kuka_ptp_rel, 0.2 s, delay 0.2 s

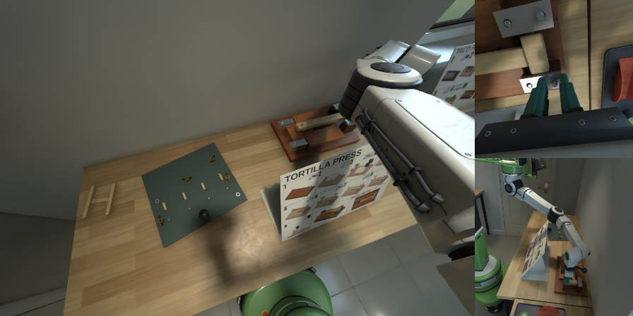R joints 17 72 87 45 -75 -80 117, 778 -439 114, 0 1 -100, 1 -100 -1, 22. Torso joints 578. Base. Head -17 63. Camera 503 176 619, 43 -13 -89, -29 -96 0

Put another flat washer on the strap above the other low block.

PTP_REL {A1 -0.59, A2 0.64, A3 -0.20, A4 1.52, A5 -0.07, A6 -0.94, A7 -0.77}
GRIP(20.8)
